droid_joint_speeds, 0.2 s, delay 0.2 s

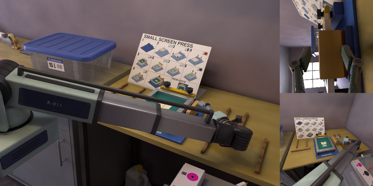R joints 60 78 170 170 79 -111 161, 573 -499 80, 60 79 -10, -1 -12 -99, 63. Torso joints 681. Base. Camera -402 -752 644, 78 44 -45, 50 -86 4

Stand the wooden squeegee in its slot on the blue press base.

[-0.10, 0.31, -0.075, -0.075, -0.71, 0.48, -0.40, 0.35, 0.000, 0.000, 0.000, 0.00]
